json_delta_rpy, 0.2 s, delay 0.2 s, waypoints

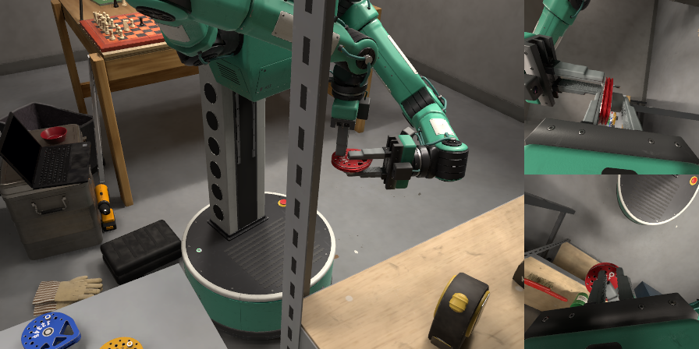R 456 -151 147, 1 -1 -100, -57 82 -1, 18. L 486 -145 116, -61 -79 -1, 1 0 -100, 32. Camera 980 -821 666, -62 53 -58, 65 76 0

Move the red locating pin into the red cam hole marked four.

{"right": {"position": {"x": -0.4, "y": 0.8, "z": -3.9}, "rotation": {"roll": 0.0, "pitch": 0.0, "yaw": 0.1}}, "left": {"position": {"x": -0.1, "y": 0.3, "z": 0.5}, "rotation": {"roll": 0.3, "pitch": 0.0, "yaw": 0.0}, "grip": 0.00}}
